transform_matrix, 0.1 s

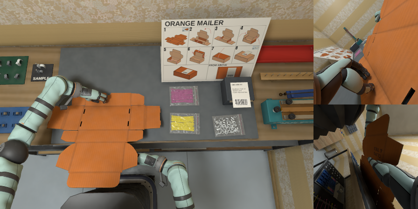R 330 -118 825, 44 50 -75, 19 76 62, 25, tips 47 87 63, 23 120 81, 3 131 83. L 563 43 828, -5 -23 -97, 1 97 -23, 19, tips 12 -24 104, 18 -55 105, 4 -56 105. Base. Camera 256 -208 1808, 28 0 -96, -2 -100 0
right matrix: -0.879 0.193 0.435 0.330 0.416 0.757 0.504 -0.118 -0.232 0.624 -0.746 0.825; gripper: 0.025; thumb: 0.047 0.087 0.063; index: 0.023 0.120 0.081; middle: 0.003 0.131 0.083
left matrix: -0.999 0.013 -0.048 0.563 0.024 0.973 -0.230 0.043 0.044 -0.231 -0.972 0.828; gripper: 0.019; thumb: 0.012 -0.024 0.104; index: 0.018 -0.055 0.105; middle: 0.004 -0.056 0.105
base: 0.000 0.000 0.000

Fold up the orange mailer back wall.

right matrix: -0.889 0.204 0.411 0.316 0.421 0.719 0.554 -0.105 -0.183 0.665 -0.724 0.783; gripper: 0.026; thumb: 0.047 0.088 0.063; middle: 0.002 0.132 0.082
left matrix: -0.998 0.000 -0.065 0.563 0.016 0.969 -0.247 0.042 0.063 -0.247 -0.967 0.840; gripper: 0.027; thumb: 0.012 -0.016 0.106
